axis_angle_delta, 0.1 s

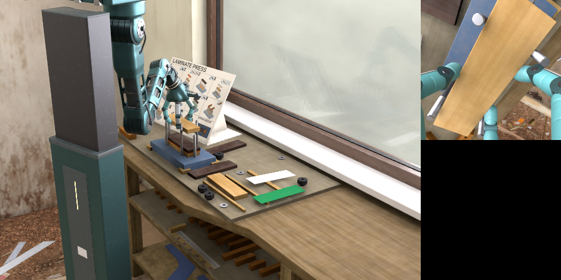R 409 81 169, 0 0 -100, -95 33 0, 68, tips 0 -48 152, 35 20 152, -34 20 152. Base. Camera -1153 -1324 926, 73 58 -37, 62 -78 0

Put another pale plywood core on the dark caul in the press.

position: 0.0 0.0 -3.3; rotation: 0.21 -0.97 -0.09 0.2; gripper: 5.4; thumb: 0.0 1.4 -0.3; index: -0.5 -1.0 -0.2; middle: 0.3 -0.9 -0.1
base: 0.0 0.0 0.0
